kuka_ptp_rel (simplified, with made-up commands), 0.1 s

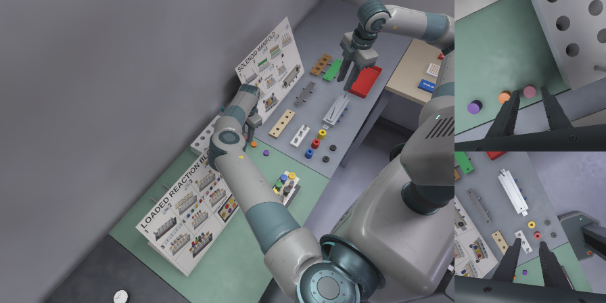R joints 89 80 -68 130 -77 106 -12, 403 -430 322, 0 0 -100, -89 46 0, 36. L joints 79 -15 -108 49 -87 71 -31, 634 -181 24, 0 0 -100, 99 -11 0, 42. Torso joints 810. Base. Camera 153 405 1095, 38 -37 -85, -71 -70 -1

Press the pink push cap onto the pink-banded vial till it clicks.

; hold
